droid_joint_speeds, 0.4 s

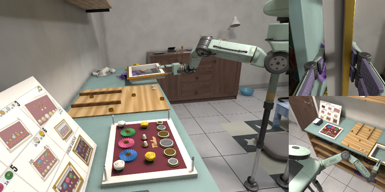R joints 35 104 129 80 -32 -98 -37, 715 -538 63, 100 -2 -2, 2 4 100, 35. Torso joints 570. Base. Camera 957 854 383, -7 -93 -35, -99 10 -5

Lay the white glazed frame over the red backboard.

[-0.24, 0.18, -0.19, 0.32, 0.06, -0.11, 0.20, 1.00, 0.002, 0.000, 0.000, 0.000]
